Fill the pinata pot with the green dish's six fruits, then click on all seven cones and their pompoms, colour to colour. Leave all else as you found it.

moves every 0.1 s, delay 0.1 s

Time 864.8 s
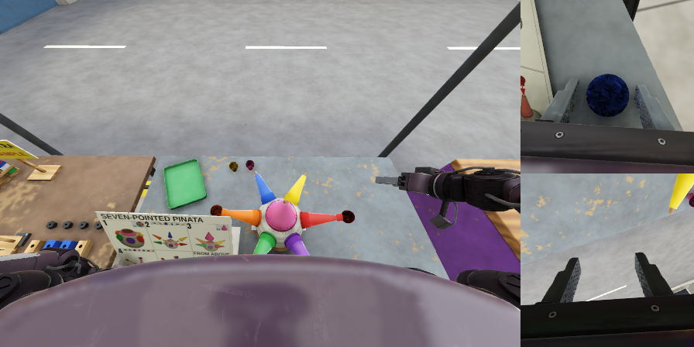C557 R602621320474580555405470499062e627526218 L397689241566571473462500407064e373563246 E500557

hold
L500499499500500500494
hold
L500499499500500500494
hold
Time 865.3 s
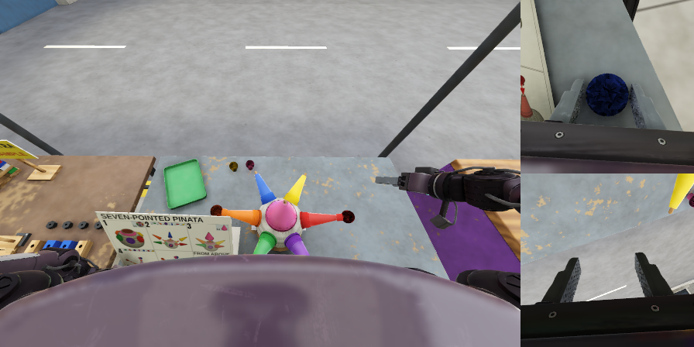C557 R602621320474580555405470499062e627526218 L397689241566570473462500407046e373563246 E500557

L500500499500500500494
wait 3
L501500499500500500494
hold
L501500498
hold
hold
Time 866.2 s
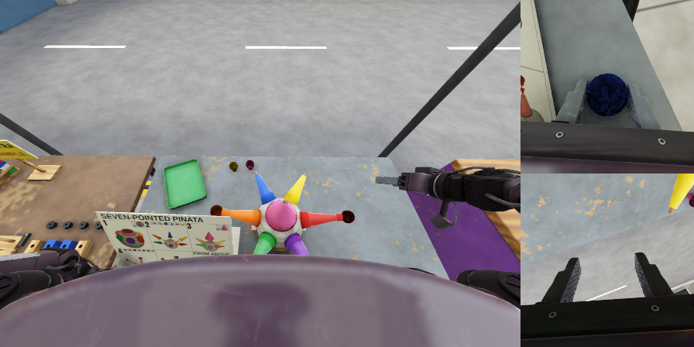C557 R602621320474580555405470499062e627526218 L397689241566570473462500407044e373563246 E500557

hold
L500477499500498504500
L500454500500495509500
L500444503500491515500
L502443506500487519500
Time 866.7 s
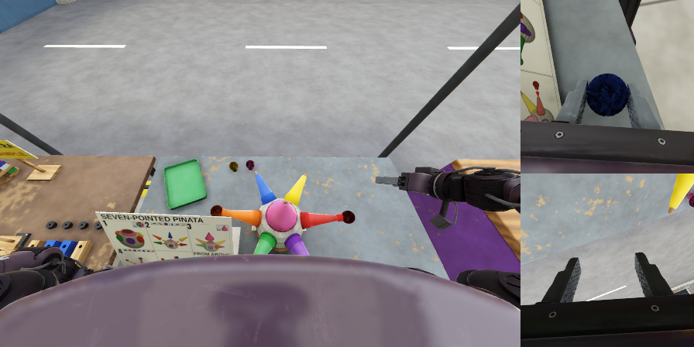C557 R602621320474580555405470499062e627526217 L397673242557579478470495405044e372547229 E500557

L505443511502485519500
L509443517503484518500e527463439
L513445524505484514500e530473446
L517447529507484510500e530481455
L522451534508484504500e525491466
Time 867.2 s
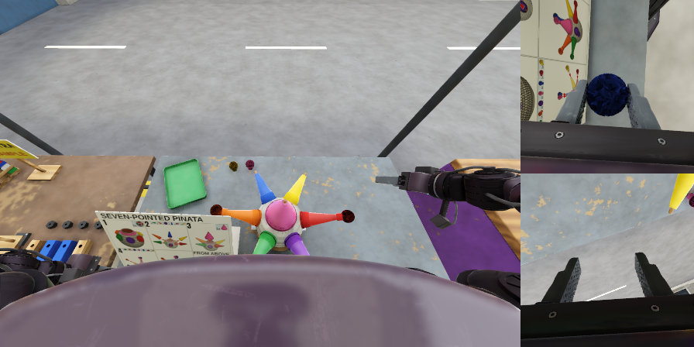C557 R602621320474579555405470499062e627526218 L402642253534594498501498400044e385528198 E500557

L527456539508484498500
L532462542505485491500
L535467544501486485500
L538473546495486483500
L539479547489486483500e468528542
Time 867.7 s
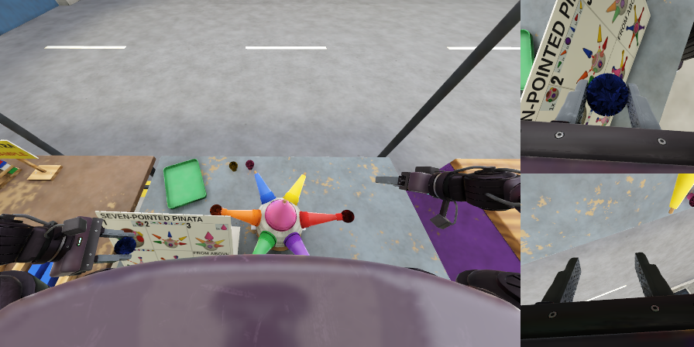C557 R602621321474579555405470499062e627526218 L419622276547587513529498404044e384534198 E500557

L540484547483486485500
L540488547479486488500
L540493546478486492500
L540497546478485496500
L539500545478485500500
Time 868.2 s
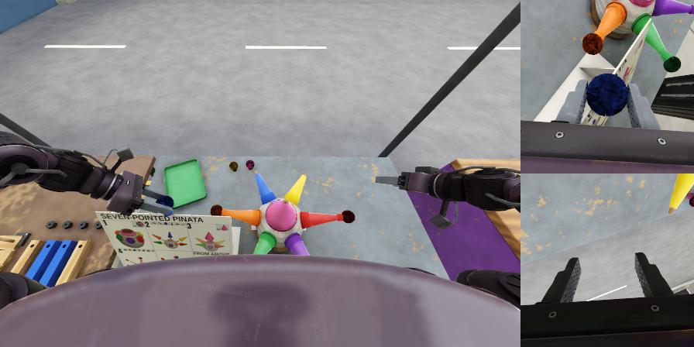C557 R602621320474580555405470499062e627526217 L442617302562578496550457424044e371549236 E500557

L539503545479485502500
L539507545481485504500
L538510545482485505500e527514571
L538513544483485506500
L538516544484484507500e540505561
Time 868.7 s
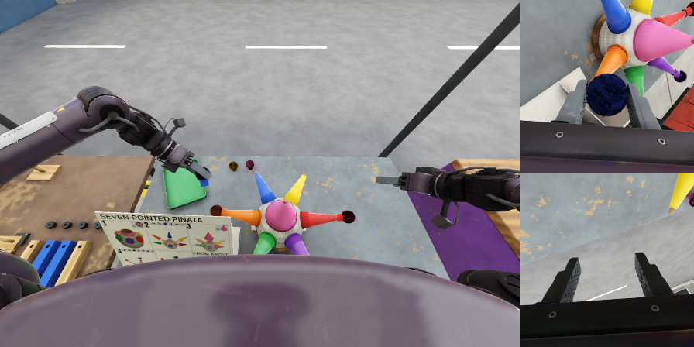C557 R602620320474580555405470499062e626525216 L463621328559579483570440462044e383558276 E500557

L537520542485484508500e546501557
L535523542486485509500e553497553
L535527541488485508500e557501546
L534529540490484507500
L531534534492485506500
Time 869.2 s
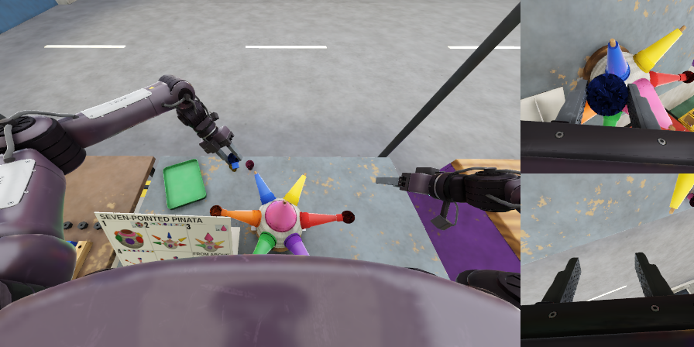C557 R602621319474580555405470499062e626525216 L483635351553582478584446501044e411560302 E500557

L526538527493486505500
L518536516494488504500
L511532506496490503500
L503520501498494502500
hold
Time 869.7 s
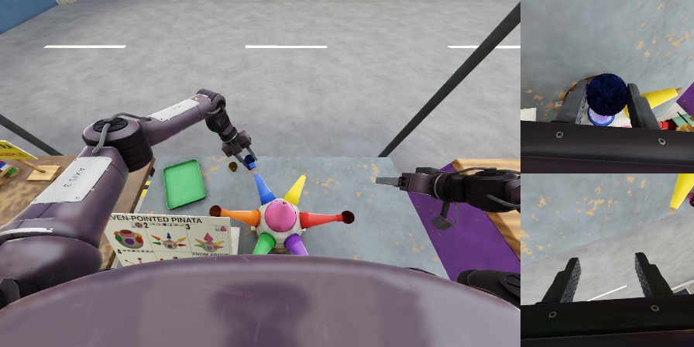C557 R602621319474580555405470499062e625525216 L492652360551583479585453523044e431567308 E500557

hold
L499499498
hold
hold
L498499498
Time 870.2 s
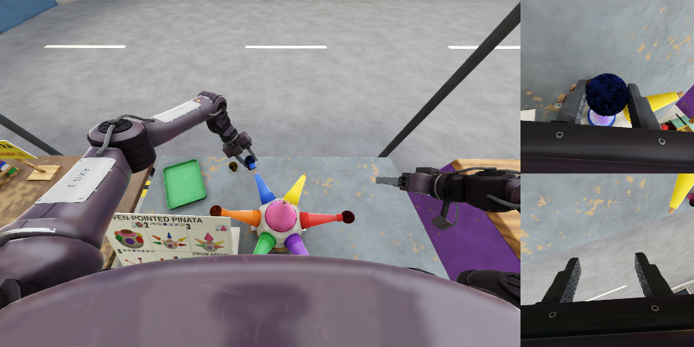C557 R602621319474579555405470499062e626525216 L492653360551583479585454524044e432568308 E500557

L497499497
hold
hold
hold
hold
L502500494
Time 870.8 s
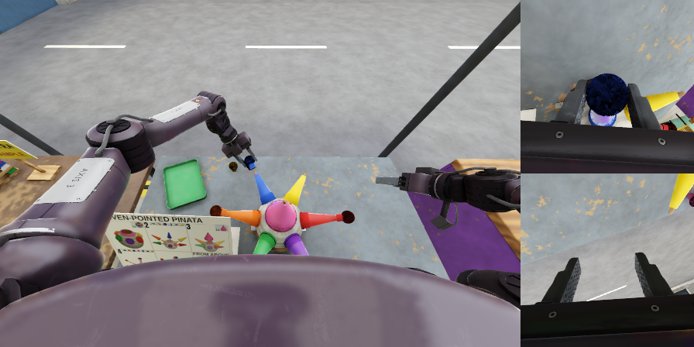C557 R602621319474579555405470499062e626525216 L492653360551583479585453524045e432568308 E500557

L503502490501500500500
L503503489
L503502490
L504502490
L505503489
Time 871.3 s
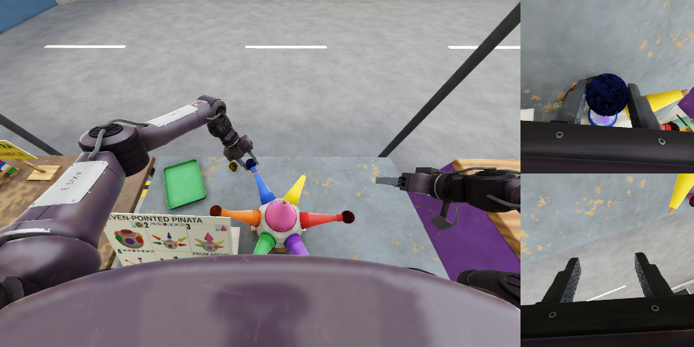C557 R602621319474579555405470499062e626525216 L494654356551584480585453523045e427570306 E500557

L504502489
L504501489
L505502487
L504502488
L503502490
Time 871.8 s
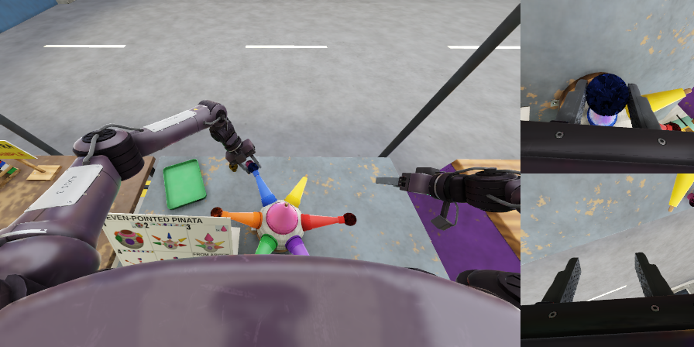C557 R602621319474580555405470499062e626525216 L496655352551584480585453523045e424572304 E500557

L503502492
hold
hold
hold
L503503490
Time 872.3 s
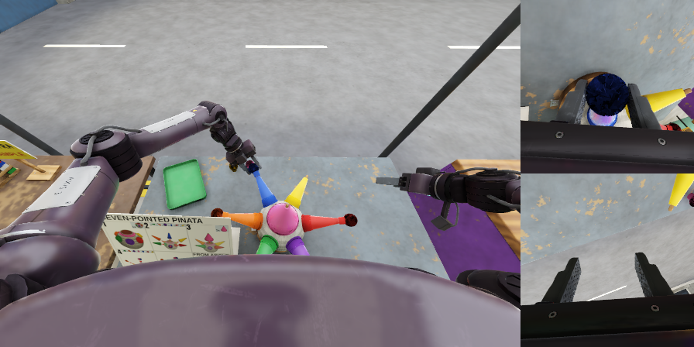C557 R602621319474580555405470499062e626525215 L496655351551584481585453523045e424572304 E500557

L504503488
L505504487
L505504486
hold
L505503487
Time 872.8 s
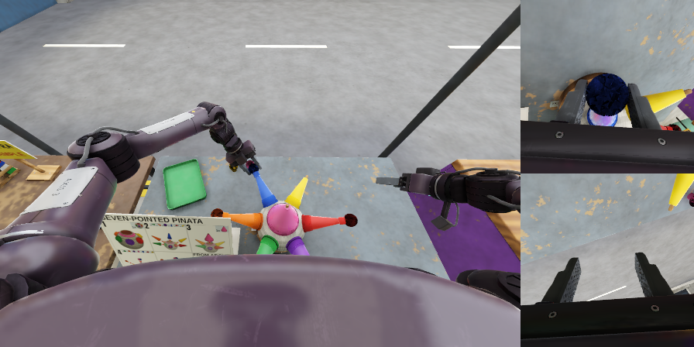C558 R602621319474580555405470499062e626525215 L497655351551584482585453524045e422572303 E500557

L504502491
L502500495
L500498499
L498497502
L497497503
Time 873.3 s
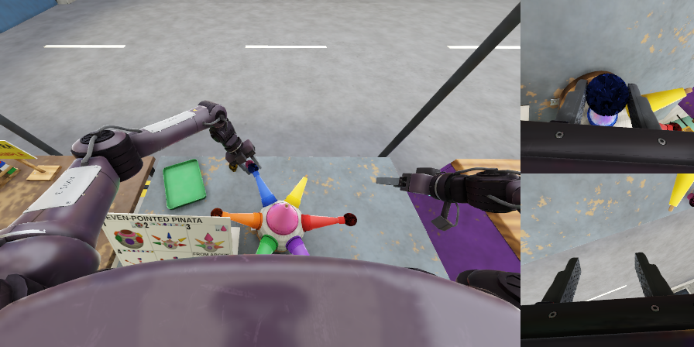C557 R602621319474579555405470499062e626525216 L496655352551584480585453523045e424572305 E500557

hold
hold
hold
L497496501
hold
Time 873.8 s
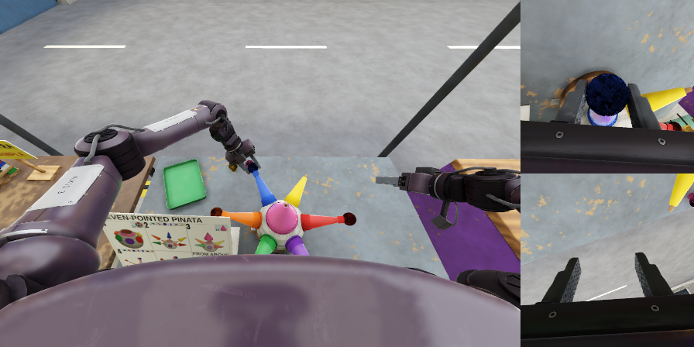C557 R602621320474579555405470499062e626525216 L496655352551583479585453523045e425572305 E500557

hold
L498497501501500500518
hold
hold
hold
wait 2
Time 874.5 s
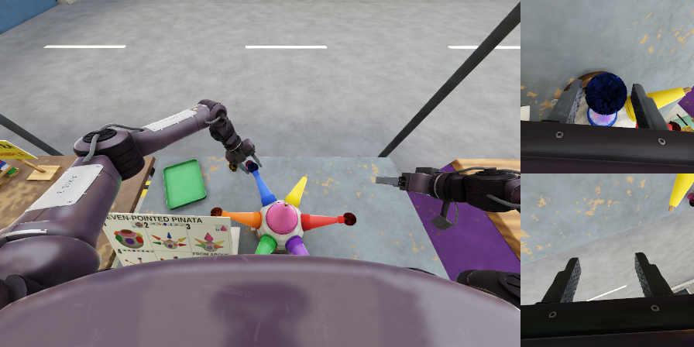C557 R602621320474579555405470499062e626525216 L496654353551584480585453523063e425571305 E500557

hold
hold
L488481503e494487502
L476467507502500500500
L470477509511503499500
L469498509522508498507
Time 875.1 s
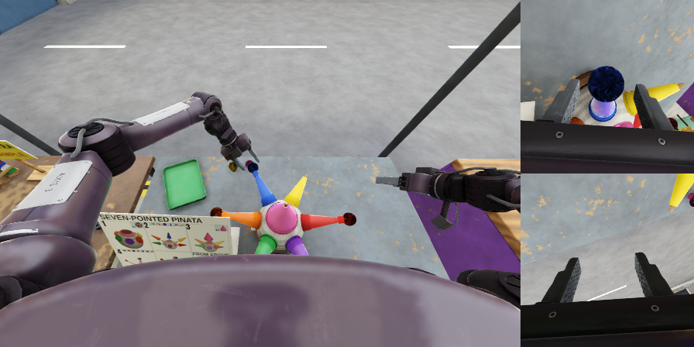C557 R602621319474579555405469499062e626525216 L489646355551584483586453521063e415566303 E500557

L469512509527510498500
L472520508528509498500
L474524508528509499500
L475525508528509501500e475508477
L476525508528508502500
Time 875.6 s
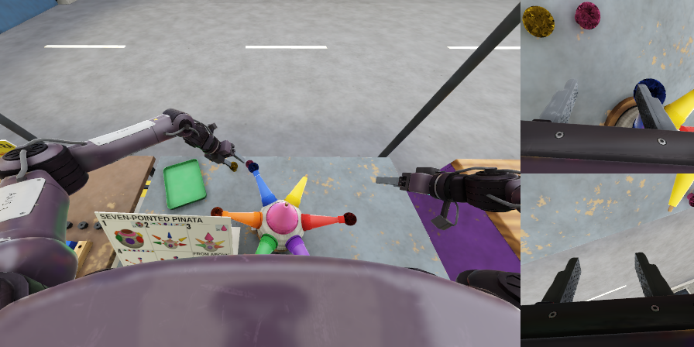C557 R602621320474579555405470499062e626525216 L474655361552583517585451480070e397570289 E500557

L477526508528508503500
L478527508528508504500
L479526510528507505500
L482526510526506506500
L486524510524505506500
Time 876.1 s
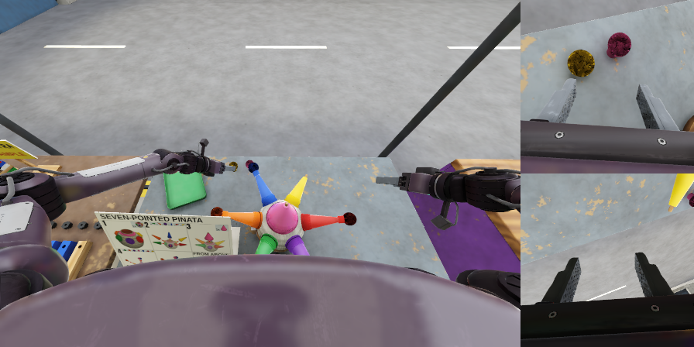C557 R602621320474579555405470499062e626525217 L463668365552572547582474449070e391576280 E500557

L492520510521504505500
L498515510516503504500e513516503
L501508506509501502500
hold
hold
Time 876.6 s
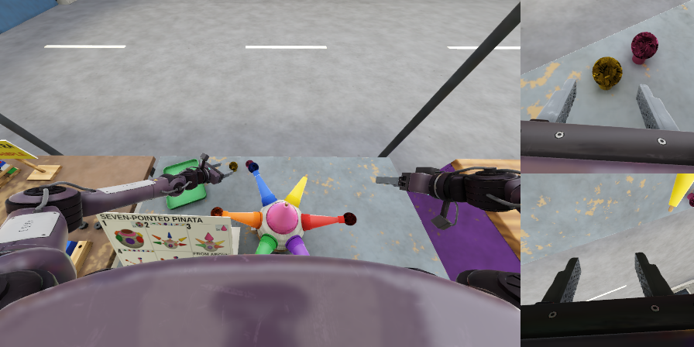C557 R602621320474580555405470499062e626525217 L459678371550557565579500439070e395585279 E500557

L499499499500500500500
hold
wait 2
L500499500
hold
hold
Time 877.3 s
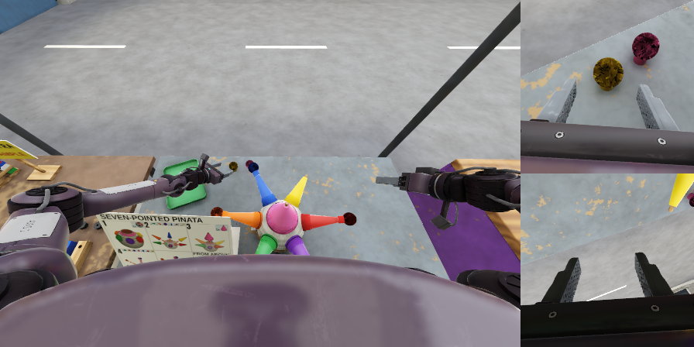C557 R602621320474579555405470499062e626525217 L459678371550557565580500439070e395585279 E500557

hold
L506508507
L513516514
L515516515
L511513514
L508510511
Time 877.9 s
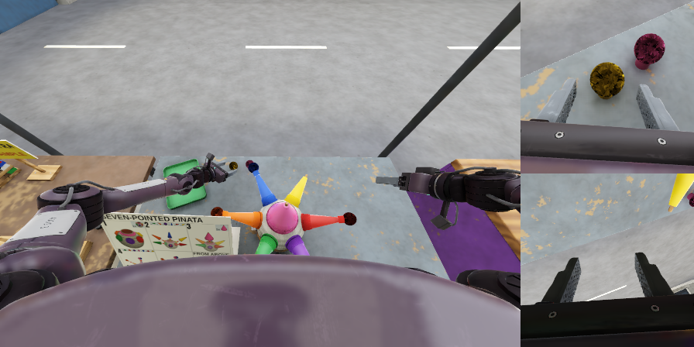C557 R602621320474580555405470499062e626525217 L465684377550557565579500439070e405591284 E500557

L507508508
L505506506
L503504505500500500494
L502502503
hold
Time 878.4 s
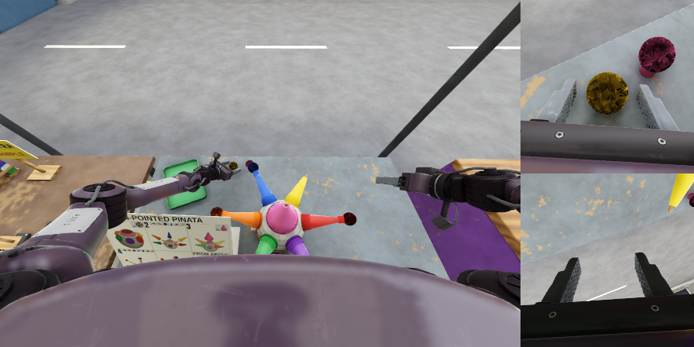C557 R602621320474579555405470499062e626525217 L468688381550557565579500439070e411594286 E500557

hold
L498499498500500500494
L499499499500500500494
L499499499500500500494
L500499499500500500494
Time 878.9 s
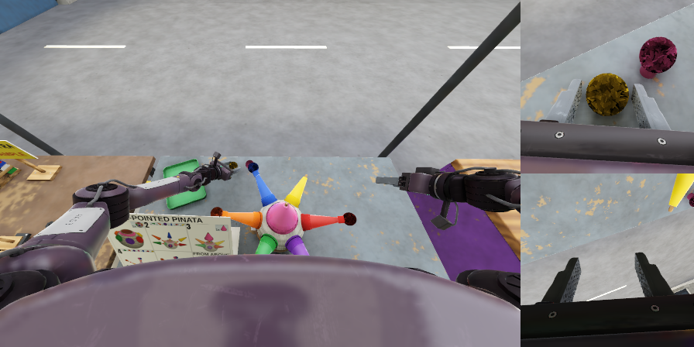C557 R602621320474579555405470499062e626525217 L468688382550558565579500439055e412594286 E500557

L499499499500500500494
L499499499500500500494
L499499499500500500494
L499499499501500500494
hold
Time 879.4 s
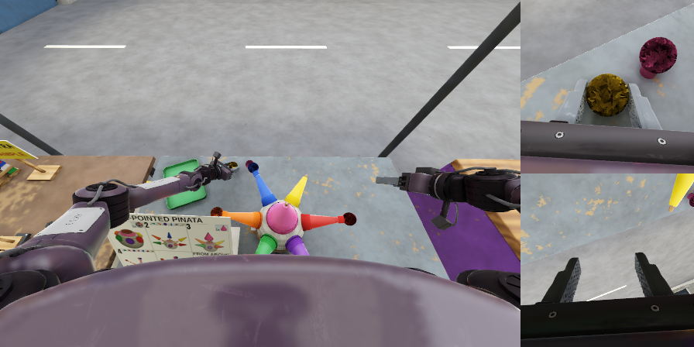C557 R602621320474579555405470499062e626525216 L468688382550558565579500439044e412594286 E500557

hold
L500499499500500500494
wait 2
L499499499
hold
L499496499499500500500
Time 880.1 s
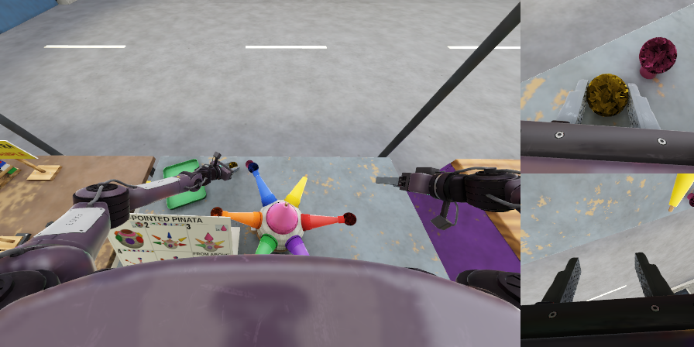C557 R602621320474579555405470499062e626525216 L468688382550558565579501439043e412595286 E500557

L497479498496499500500
L495461497491498501500e473468506
L488455494483496503500e473458509
L481458490475493505500e480457510
L477458488471491507500
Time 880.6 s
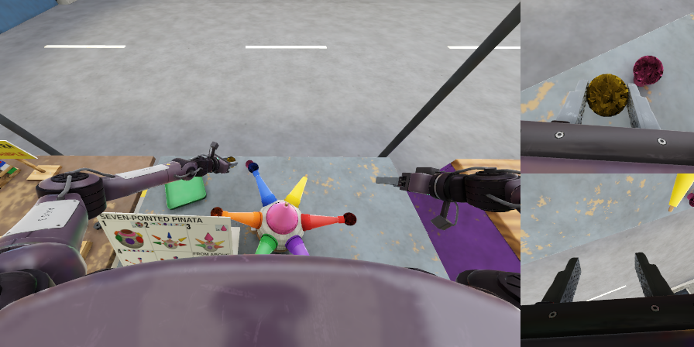C557 R602621320474579555405470499062e626525216 L466675380546567558582494443043e402583288 E500557

L475458487471490508500
L473458486472489509500
L472459485472488510500
L472458485473488511500
L472457484473488512500e537463528
